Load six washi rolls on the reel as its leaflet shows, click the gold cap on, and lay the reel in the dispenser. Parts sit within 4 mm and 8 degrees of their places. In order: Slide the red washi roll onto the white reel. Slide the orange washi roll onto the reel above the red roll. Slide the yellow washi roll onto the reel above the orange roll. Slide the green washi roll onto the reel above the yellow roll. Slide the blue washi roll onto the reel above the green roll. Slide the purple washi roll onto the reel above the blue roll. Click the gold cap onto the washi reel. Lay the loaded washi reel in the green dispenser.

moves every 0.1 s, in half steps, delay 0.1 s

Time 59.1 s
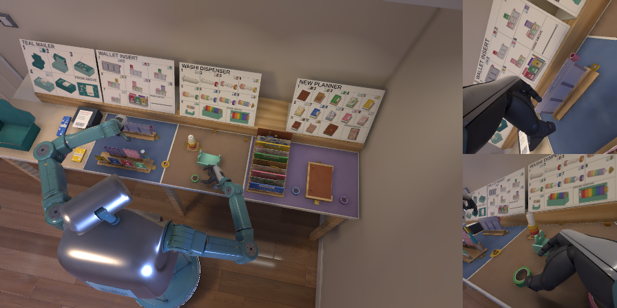C564 R465856396419558508510500599033t515514624i515580625m506544574e514829297 L357828449466594505483499402034t515487625i515420626m506456574e303787392

R502500497
hold
R500502500
hold
hold
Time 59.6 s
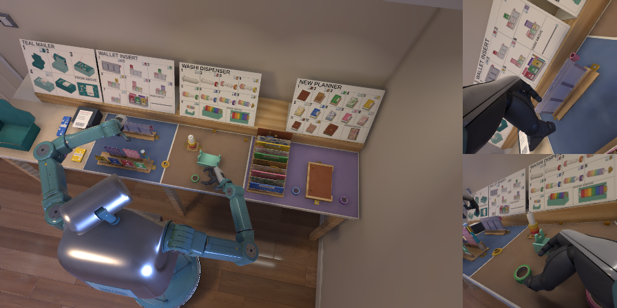C564 R465856395419557508510500600033t515514624i515580625m506544574e515829296 L357828449466594505483499402034t515487625i515420626m506456574e303787392

R487510502
R473520503
R460530505500498500500
R456536504
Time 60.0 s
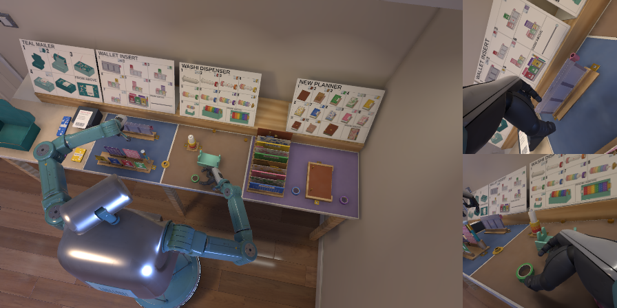C564 R461859395419557508510500600033t515514624i515580625m506544574e514831296 L357828449466594505483499402034t515487625i515420626m506456574e303787392

R459534504
R467526502t500503500i500497500
R480516502t500505500i500495500
Ri500495500
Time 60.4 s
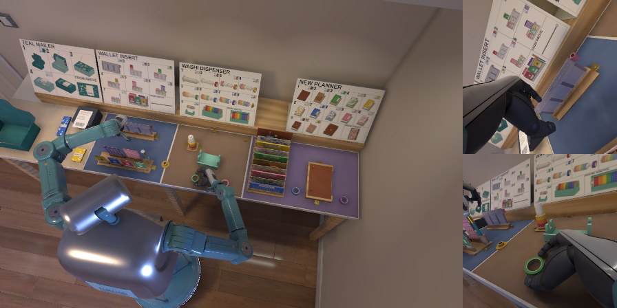C564 R454865396418557507509500600031t515515624i515578625m506544574e509836298 L357828449466594505483499402034t515487625i515420626m506456574e303787392

Rt500504500i500495500
R500500500t500504500i500495500
Ri500495500
Rt500501500i500498500
Rt500509498i501491498m500500498
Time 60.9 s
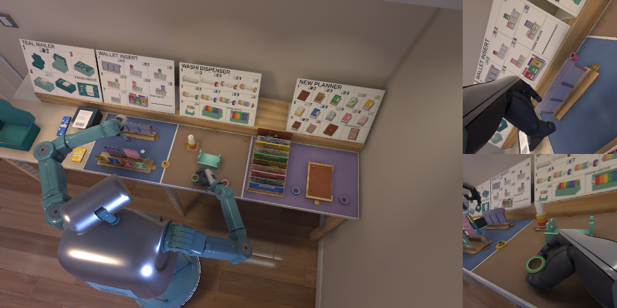C564 R453866396419558507509500600024t516519624i515573626m506544574e509836298 L357828449466594505483499402034t515487625i515420626m506456574e303787392

R499494502t501516497i502485496m500500497
R499482506498502499500t501518496i502483495m500500497
R498466520500506500500t501519496i502482496m500500497
R495450541499508502500i502483496m500500497
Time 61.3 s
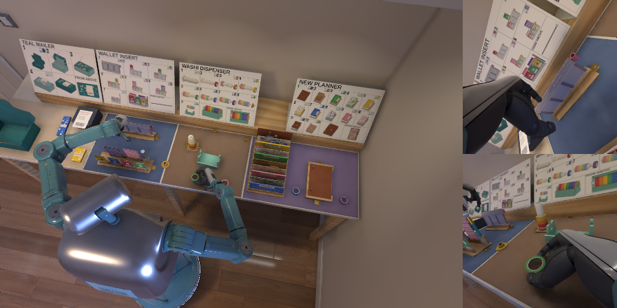C564 R453863397419558508510500600021t515520624i516570625m506544571e509836299 L357828449466594505483499402034t515487625i515420626m506456574e303787392

R494436559499508502500m500500497
R491426571500510500500m500500497
R491422576500512500500
R490420577500512500500t502518496m500500497
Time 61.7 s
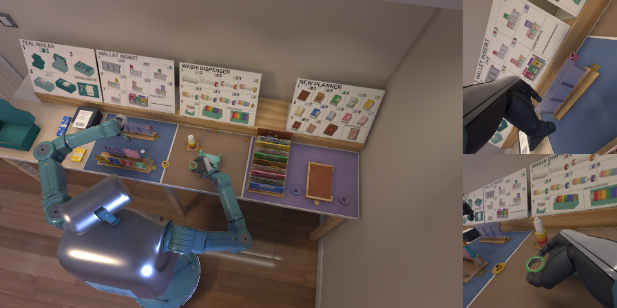C564 R451850410419557513516501599021t515521624i516571625m507544567e508836309 L357828449466594505483499402034t515487625i515420626m506456574e303787392

R491426583500514500500
R490438589501516498500m500500497
R489458595500516500500
R488478597500516500500
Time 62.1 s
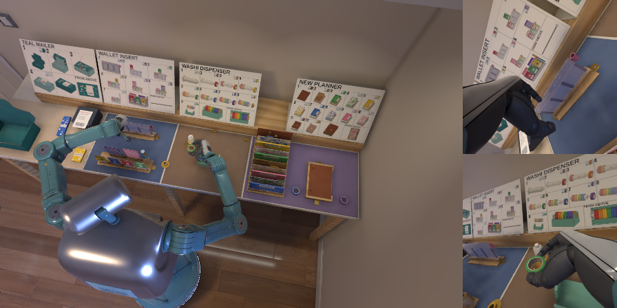C564 R449835428421558521526501597021t515521624i516571625m507544564e504836327 L357828449466594505483499402034t515487625i515420626m506456574e303787392

R489496586500514500500m500501499
R492506562501510498500
R495508536503506499500
hold
